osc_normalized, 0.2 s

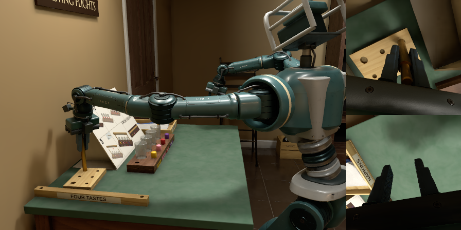R 623 -160 138, 24 18 -95, -78 -54 -30, 35. L 547 623 114, 21 2 -98, 9 -100 -1, 15. Base. Camera -461 1009 488, 75 -62 -25, -64 -77 -3

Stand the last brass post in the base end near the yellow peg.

[0.000, 0.000, 0.000, 0.000, 0.000, 0.000, 0.36, -0.001, -0.005, 0.050, 0.000, 0.000, 0.000, 1.00, 0.000, 0.000, 0.000]
